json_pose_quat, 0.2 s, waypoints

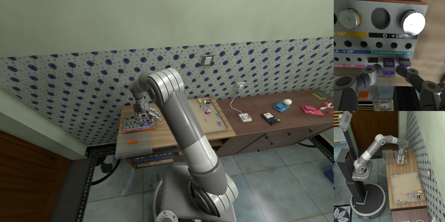R 479 361 933, -26 -11 -96, 26 -97 4, 28, tips 0 -27 176, 30 115 165, 0 24 178, -30 116 165. Base. Camera 16 163 1652, 62 4 -78, 7 -100 0
{"arm": {"position": [0.479, 0.361, 0.933], "rotation": [0.039, 0.982, 0.126, -0.139], "gripper": 0.028, "thumb": [0.000, -0.027, 0.176], "index": [0.030, 0.115, 0.165], "middle": [0.000, 0.024, 0.178], "ring": [-0.030, 0.116, 0.165]}, "base": [0.000, 0.000, 0.000]}

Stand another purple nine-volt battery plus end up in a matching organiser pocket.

{"arm": {"position": [0.475, 0.359, 0.955], "rotation": [0.016, 0.990, 0.127, -0.054], "gripper": 0.029, "thumb": [0.000, -0.028, 0.176], "index": [0.030, 0.124, 0.159], "ring": [-0.030, 0.123, 0.159]}, "base": [0.000, 0.000, 0.001]}
